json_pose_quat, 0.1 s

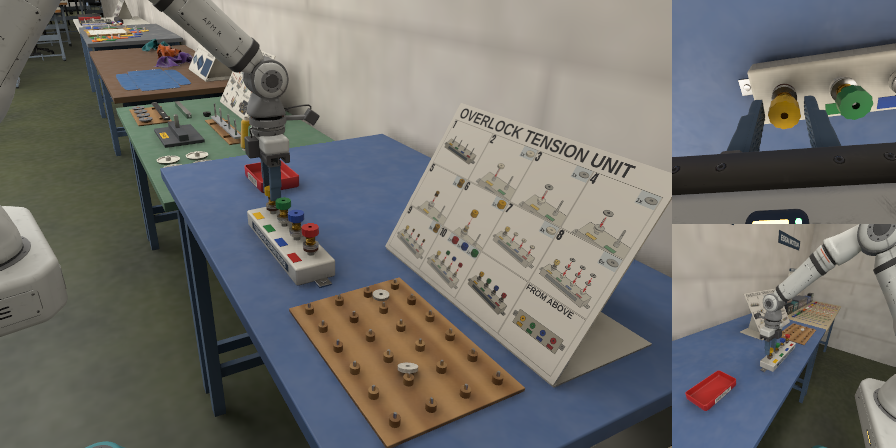R 572 -106 84, -1 0 -100, -24 -97 0, 38. Camera 79 -982 497, 54 72 -44, 80 -60 -1
{"arm": {"position": [0.572, -0.106, 0.084], "rotation": [0.000, -0.993, 0.119, 0.003], "gripper": 0.038}}

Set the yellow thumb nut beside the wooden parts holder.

{"arm": {"rotation": [0.001, -0.939, 0.343, 0.003]}}
